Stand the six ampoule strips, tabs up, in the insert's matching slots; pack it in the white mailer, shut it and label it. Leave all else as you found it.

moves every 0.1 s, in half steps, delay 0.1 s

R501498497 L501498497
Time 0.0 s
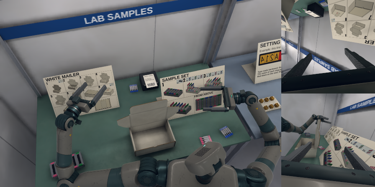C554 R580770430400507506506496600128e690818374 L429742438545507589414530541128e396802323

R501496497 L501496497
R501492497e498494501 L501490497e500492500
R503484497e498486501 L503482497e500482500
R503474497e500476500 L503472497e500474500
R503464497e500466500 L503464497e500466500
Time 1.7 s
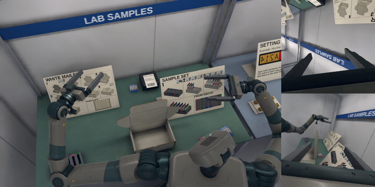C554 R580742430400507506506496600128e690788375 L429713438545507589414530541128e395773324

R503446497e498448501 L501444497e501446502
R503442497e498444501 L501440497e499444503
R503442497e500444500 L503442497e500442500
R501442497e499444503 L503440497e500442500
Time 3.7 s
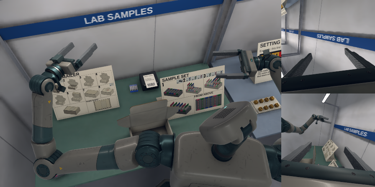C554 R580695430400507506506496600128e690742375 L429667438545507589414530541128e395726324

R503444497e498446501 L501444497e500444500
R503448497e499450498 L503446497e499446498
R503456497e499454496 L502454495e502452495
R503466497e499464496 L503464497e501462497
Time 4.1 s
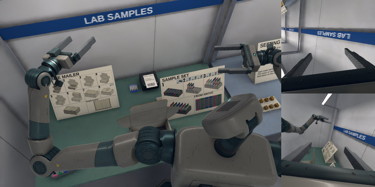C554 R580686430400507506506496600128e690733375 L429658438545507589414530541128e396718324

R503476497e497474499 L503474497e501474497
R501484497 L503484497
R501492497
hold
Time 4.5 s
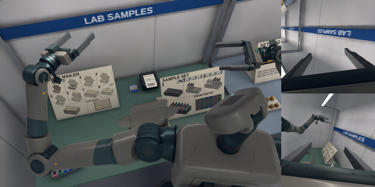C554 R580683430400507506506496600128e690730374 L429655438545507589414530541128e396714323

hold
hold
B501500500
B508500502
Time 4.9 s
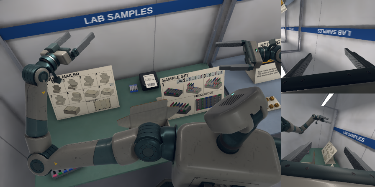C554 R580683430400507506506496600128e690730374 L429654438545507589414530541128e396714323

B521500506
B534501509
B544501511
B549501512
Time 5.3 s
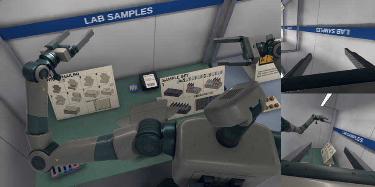C554 R578682442400507504504495600128e689730390 L427654447543507590413530539128e397714332

B549501513
B542501511
B532501508
B519500505
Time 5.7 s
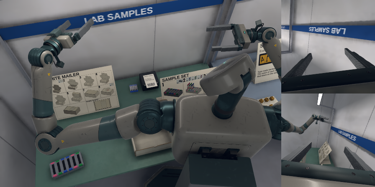C554 R576683463400507501500496600128e689730412 L424655463540508591412530536128e398715345

hold
hold
hold
hold
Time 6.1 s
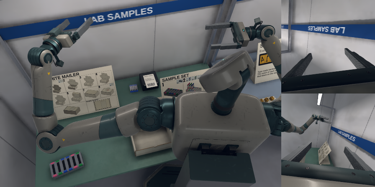C554 R575682462400507500500495600128e689730414 L424654461539507592412530536128e398715346

hold
hold
hold
hold
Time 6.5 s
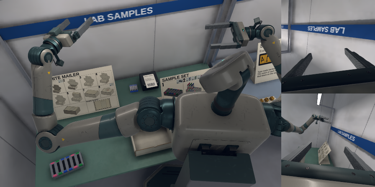C554 R575683464400507500500496600128e688730414 L424655463539507592412530536128e398714346

hold
hold
hold
hold
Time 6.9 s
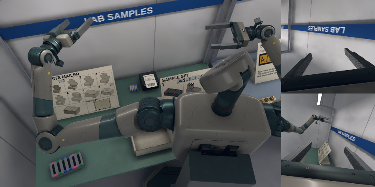C554 R575683463400507500500496600128e688730414 L424654462539507592412530536128e398714346

L509502488504518482500
L519506483508534463460
L543508508511546447460
L566508549510546439469
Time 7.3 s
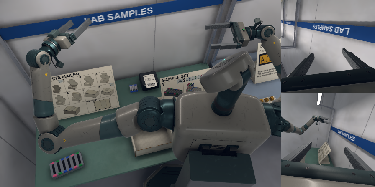C554 R575683463400507500500496600128e688730414 L427655461553497585424543549088e399720347

L581506584506544434500
L584504600503540431500
L583504602498534429500
L582506600493532426500
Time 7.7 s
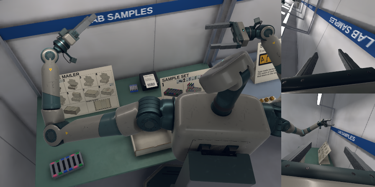C554 R575683464400507500500496600128e688730414 L440657477566471570460565565079e401724360

L581512597487528426500
L581518592480526426500
L585530584475524428500
L591540576469524430500
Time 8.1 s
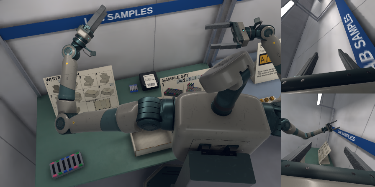C554 R575683463400507500500496600128e688730414 L453660493560451563502580560079e408734376

L594554562461524433500
L594564549456522437500
L592578531450522441500
L591586517445522445500
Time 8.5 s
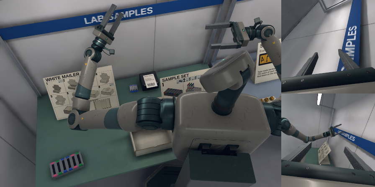C554 R575683463400507500500496600128e688730414 L469670503549446569540584537079e417745383

L587596501440524451500
L586600491438524456500
L584606479433526462500
L581608471429526468500
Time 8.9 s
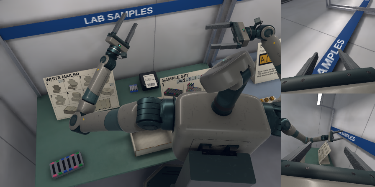C554 R575683463400507500500496600128e688730414 L483687503546460579565576500079e416745379

L579612459427526475500
L576612452426526482500
L574614444425526486500
L568614442425526493500
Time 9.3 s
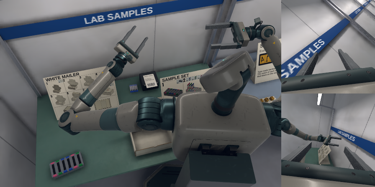C554 R575683463400507500500496600128e688730414 L496706496555489583571558461079e406730375

L560610441427524498500
L550602442433522503500e462366530
L539596442437520508500e477396530
L534594439440518511500
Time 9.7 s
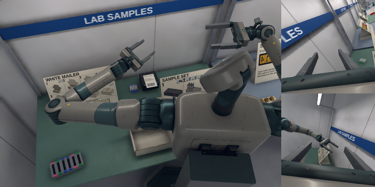C554 R575683463400507500500496600128e688730414 L505724487565520573564536433079e399709379

L531592438441518514500
L528600431439516520500
L528612424432518524500
L524624413428516530500
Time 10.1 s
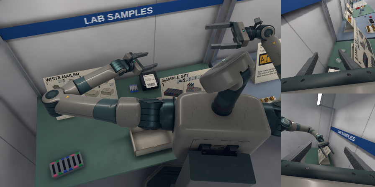C554 R575683463400507500500496600128e688730414 L509741476567549555555516418079e399703384

L519626409428516536500
L507628406431512544500
L495626408433508549500
L484626408437504554500
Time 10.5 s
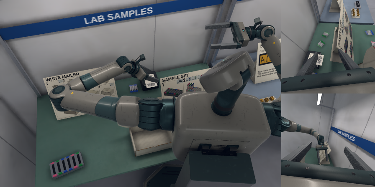C554 R575683463400507500500496600128e688730414 L511763461555580524548493412079e404710395

L474624409440500559500
L466622410447498566500
L457618414453496570500
L448614414460494572500e576550583
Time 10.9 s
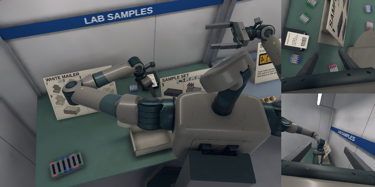C554 R575683463400507500500496600128e688730414 L505784446523597495552483416079e415719409

L441610417465490574500e580552576
L435608419470488576500e580556565
L433604420476488576500e583554562
L448578438483490561500e569538550
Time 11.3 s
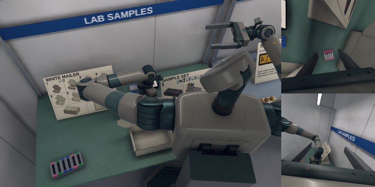C554 R575683463400507500500496600128e688730414 L495803433482595476562492422079e427728420

L468544465
hold
hold
hold
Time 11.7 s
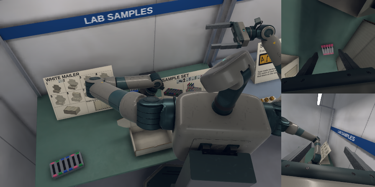C554 R576683463400507500500496600128e688730414 L491808429468591472565500424079e432730423

hold
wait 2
L503498497
hold
hold
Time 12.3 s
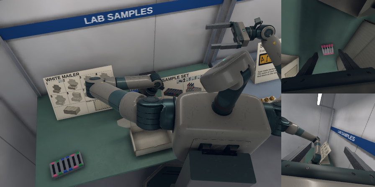C554 R576683463400507500500496600128e688730414 L491808429468591473565500424079e432730423

hold
L497518497501502502494
L492536496
L489552493
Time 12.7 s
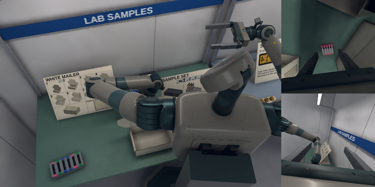C554 R576683463400507500500496600128e688730414 L491810428468591473564500424073e433731423

L489552493
L492544494
L494534494
L494524496500502500497
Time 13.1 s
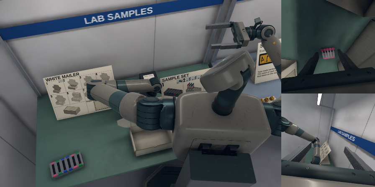C554 R575683463400507500500496600128e688730414 L489818428467590473564500423073e433734421

L497518497
L497510497
hold
L499500498
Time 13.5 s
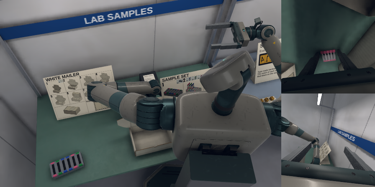C554 R576683463400507500500496600128e688730414 L488821427467590473563500423070e433735421

hold
L501498497500500500494
hold
L499498498500500500494
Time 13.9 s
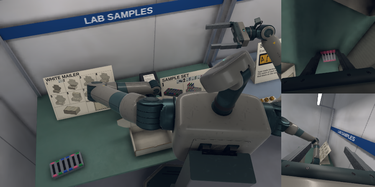C554 R576683463400507500500496600128e688730414 L488821427467590473563500423064e433735421

hold
L499500498500500500494
hold
L501500497500500500494
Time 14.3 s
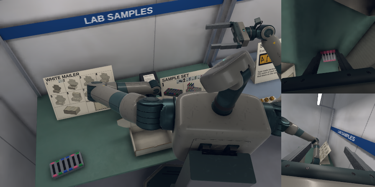C554 R576683463400507500500496600128e688730414 L488821427467590473563500423056e433735421

hold
L501500497502500499494
hold
hold
L499500498
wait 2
L506474500501498496500
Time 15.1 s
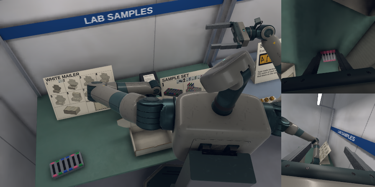C554 R576683463400507500500496600128e688730414 L488821427467590473563500423056e433735420

L517446500501498491500
L546416505501498478500
L577402509501500466500
L598394512501500455500e483458512
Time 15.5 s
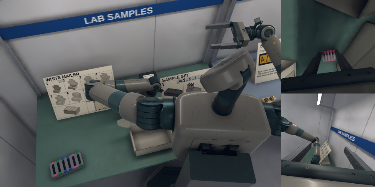C554 R575683463400507500500496600128e688730414 L495810428476594474564494423056e431731421

L605392514501500449500
L605390516502498446500
L606388518503498444500
L607384519505498443500
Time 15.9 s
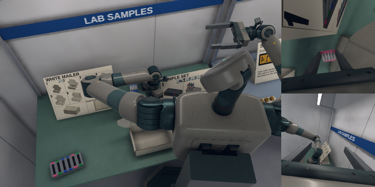C554 R576683463400507500500496600128e688730414 L512792431505597475560477423056e428725422

L605382522505498443500
L604380525507496442500
L601378528508494440500
L596376532510494439500
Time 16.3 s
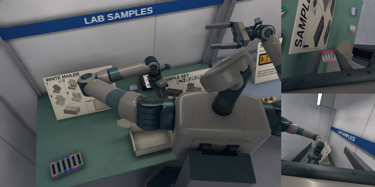C554 R576683463400507500500496600128e688730414 L530773435536591478551461423056e425721422

L593374535512492438500
L587370541514492438500
L581368548514490438500
L568368561516486437500
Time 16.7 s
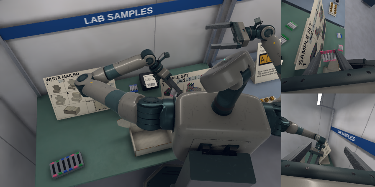C554 R575683463400507500500496600128e688730414 L545751441566574486538451422056e423720420

L551368571518484438500
L520378586520480438500
L485390596522478437500
L444412594522474437500
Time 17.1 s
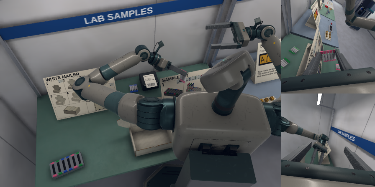C554 R576683463400507500500496600128e688730414 L550730455588547500528447420056e420723414

L412434582524472441500e448530389
L396456560522470448500e447522381
L397472539521470457500e456526382
L402482524518472462500e473538389
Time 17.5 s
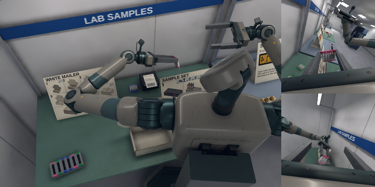C554 R575683463400507500500496600128e688730414 L535721466597516518524449417056e411726395

L407490514516474467500
L410494509515474469500
L410496502515472469500
L404496498516470469500
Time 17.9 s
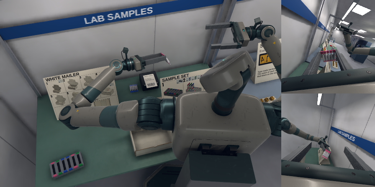C554 R575683463400507500500496600128e688730414 L520719469594496533527451417056e409735377

L393498491518464466500
L379502488518460466500
L366506482519452464500
L366508480518452466500
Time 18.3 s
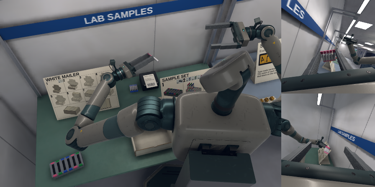C554 R575683463400507500500496600128e688730414 L501719468582475551536454419056e419753354

L402508482512464474500
hold
hold
L497504499
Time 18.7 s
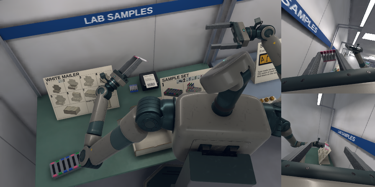C554 R576683463400507500500496600128e688730414 L489719466570463561543453423056e431764342

hold
hold
L471500491502486495500e524514477
L424504482507468485500e569542444
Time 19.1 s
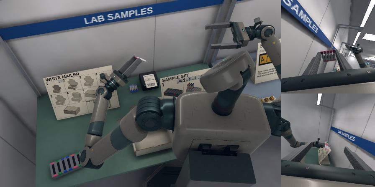C554 R575683463400507500500496600128e688730414 L487720466569463562544453423056e432765341

L377510471510450475500e625572422
L353516463511440473500e672590428
L347520459510434473500e686584443
L349524456506432475500e673566456
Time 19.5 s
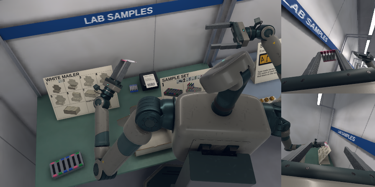C554 R575683463400507500500496600128e688730414 L465722461542452577559450437056e454777329

L351528451502430476500e652546463
L348532443498428477500e636534471
L352536436495426480500e625524477
L356540428493426481500e615518483
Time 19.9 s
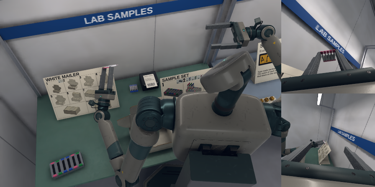C554 R576683463400507500500496600128e688730414 L440728453502450586573441464056e477783322

L362544422488426483500e605512486
L366550416484428484500e592508489
L372554408480428486500e578502487
L378558401478428485500
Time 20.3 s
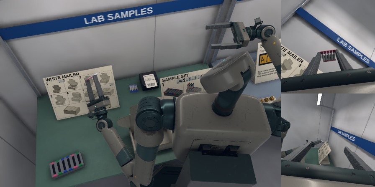C554 R576683463400507500500496600128e688730414 L418736440463458583575434501056e492784318

L384562395473428484500
L391564390471430485500
L400566385467432484500e508488468
L407568380464434483500e496486470
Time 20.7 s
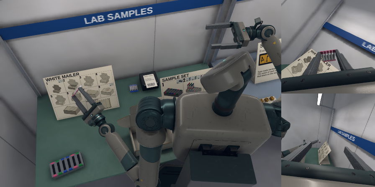C554 R576683463400507500500496600128e688730414 L399746423430475567561432540056e498782313

L414572376462436482500e487486471
L419574374459438481500e482490479
L427576371458442479500e478492486
L435578370458444477500e476496492
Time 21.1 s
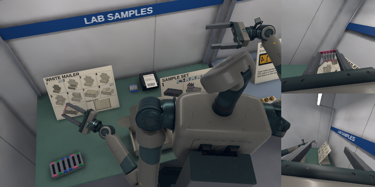C554 R576683463400507500500496600128e688730414 L385758403409496541535440572056e495780308

L442578366457446475500e473498497
L447578364456448473500e471500502
L454578364456450471500e470500504
L460578363457452469500e467498508
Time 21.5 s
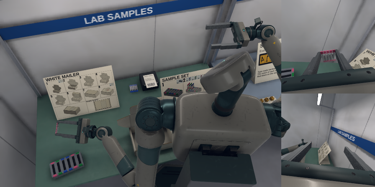C554 R576683463400507500500496600128e688730414 L375772380402516511503458591056e491779307

L466580363458456466500e467498508
L470578360459458463500e474504518
L474578361461460463500e474506518
L479578363463462462500
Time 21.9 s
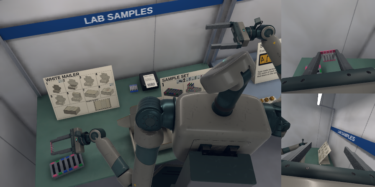C554 R576683463400507500500496600128e688730414 L369785358408534481475483595056e487779308

L487562390470470470500
L493536432483480481500
hold
hold
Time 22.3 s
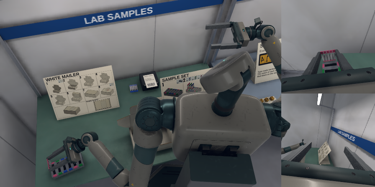C554 R575683463400507500500496600128e688730414 L367793344416542464461500592056e483779309

L501500497
hold
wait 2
L499500496
hold
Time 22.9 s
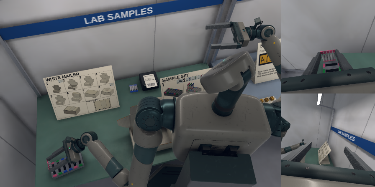C554 R576683463400507500500496600128e688730414 L367793343417542464460500592056e483779309

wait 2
L499514503499502503500
L498528507497502503500
L499540509496502506500
L498540507
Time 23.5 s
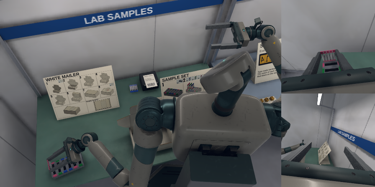C554 R576683463400507500500496600128e688730414 L367797344416540464461500592056e484779310

L501540502
L500538500
L502538499
L500536500
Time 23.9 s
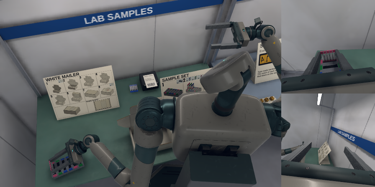C554 R576683463400507500500496600128e688730414 L367803345415539464461501592056e486780311

L499530498
L499524498
hold
hold
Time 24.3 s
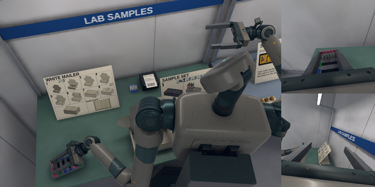C554 R576683463400507500500496600128e688730414 L367808345415539464461501592056e486781312

L501502497
hold
hold
L499500498500500500518
hold
